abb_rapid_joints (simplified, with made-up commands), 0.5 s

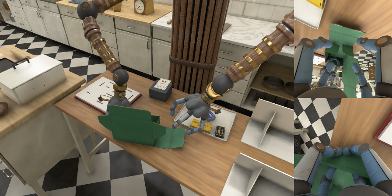R joints 40 79 -125 94 49 -49 -67, 733 -202 34, 36 2 -93, -77 57 -29, 11, tips 0 -17 173, 14 -3 172, -3 14 172, -16 2 172. L joints 38 100 -139 104 119 -10 -73, 657 128 134, 16 -51 -85, 34 83 -44, 99, tips 0 64 179, 54 0 179, 0 -54 179, -57 0 179. Torso joints 518. Base. Camera 1333 276 863, -69 -33 -65, -41 91 -3
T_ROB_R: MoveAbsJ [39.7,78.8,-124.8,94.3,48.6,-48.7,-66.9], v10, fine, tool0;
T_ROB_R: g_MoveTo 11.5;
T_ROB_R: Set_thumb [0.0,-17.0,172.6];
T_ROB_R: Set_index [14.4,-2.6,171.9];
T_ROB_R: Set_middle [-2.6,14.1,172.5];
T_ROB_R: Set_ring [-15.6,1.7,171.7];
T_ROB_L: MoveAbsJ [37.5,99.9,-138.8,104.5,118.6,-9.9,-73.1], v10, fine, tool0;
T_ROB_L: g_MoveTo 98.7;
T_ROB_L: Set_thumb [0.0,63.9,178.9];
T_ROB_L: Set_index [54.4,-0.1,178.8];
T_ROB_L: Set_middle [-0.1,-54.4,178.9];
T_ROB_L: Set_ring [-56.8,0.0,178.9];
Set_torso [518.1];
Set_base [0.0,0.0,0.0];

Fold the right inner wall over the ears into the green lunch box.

T_ROB_R: MoveAbsJ [42.5,77.8,-124.6,100.0,44.2,-54.1,-58.7], v80, fine, tool0;
T_ROB_R: g_MoveTo 0.0;
T_ROB_R: Set_thumb [0.0,-14.8,171.7];
T_ROB_R: Set_index [7.4,7.4,167.9];
T_ROB_R: Set_middle [3.4,5.1,167.5];
T_ROB_R: Set_ring [-8.6,-5.2,167.7];
T_ROB_L: MoveAbsJ [39.9,96.4,-135.7,103.1,107.3,-16.7,-85.2], v60, fine, tool0;
T_ROB_L: g_MoveTo 74.3;
T_ROB_L: Set_thumb [0.0,51.4,178.7];
T_ROB_L: Set_index [49.4,-0.1,178.6];
T_ROB_L: Set_middle [-0.1,-49.3,178.8];
T_ROB_L: Set_ring [-50.1,0.0,178.7];
Set_torso [512.5];
